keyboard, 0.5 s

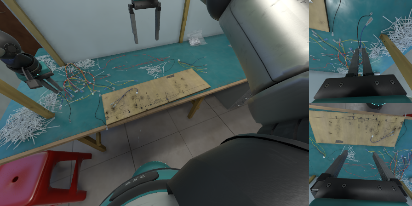R -33 193 475, 0 100 0, -93 0 -37, 80. L -443 346 325, -19 96 21, -74 0 -67, 9. Camera 1228, 0 81 59, 100 0 0

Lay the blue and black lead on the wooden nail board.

L> d26 r47 s1 i1 e5 x9
